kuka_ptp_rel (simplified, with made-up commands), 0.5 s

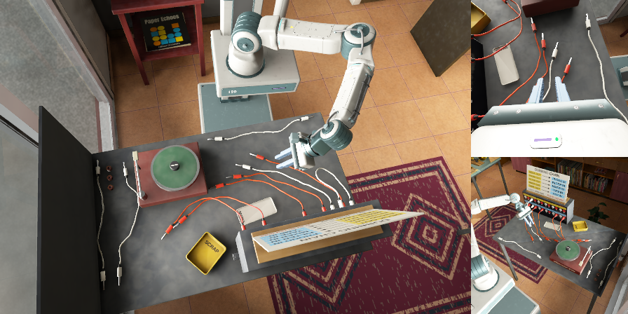R joints -68 74 -90 100 42 71 67, 544 47 92, -2 -57 -82, -100 3 0, 23. Torso joints 393. Camera 882 -194 1020, -37 9 -93, 12 99 5

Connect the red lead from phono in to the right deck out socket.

PTP_REL {A1 4.69, A2 2.65, A3 0.17, A4 1.11, A5 0.31, A6 8.07, A7 12.42}
